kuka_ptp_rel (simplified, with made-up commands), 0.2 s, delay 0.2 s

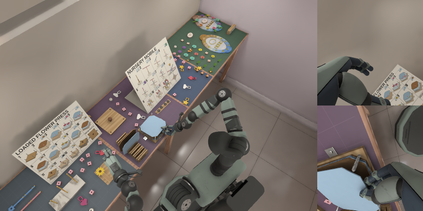R joints 113 31 43 122 16 22 137, 491 -47 67, 78 57 -25, -32 2 -95, 0, tips 11 32 105, 20 43 105, 4 46 105, -8 36 47. L joints 148 102 89 139 70 15 -55, 421 370 385, 71 0 -70, -70 0 -71, 63, tips 13 -2 105, 20 -77 105, 5 -77 105, -8 -34 55. Torso joints 672. Base. Camera 29 432 1407, 40 -36 -84, -62 -78 4

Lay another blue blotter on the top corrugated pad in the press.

R: GRIP(7.2)
R: SET_thumb({thumb_x -0.4, thumb_y -3.8, thumb_z 0.4})
R: SET_index({index_x -0.1, index_y 3.5, index_z 0.2})
R: SET_middle({middle_x 0.0, middle_y 3.5, middle_z 0.2})
L: GRIP(63.2)
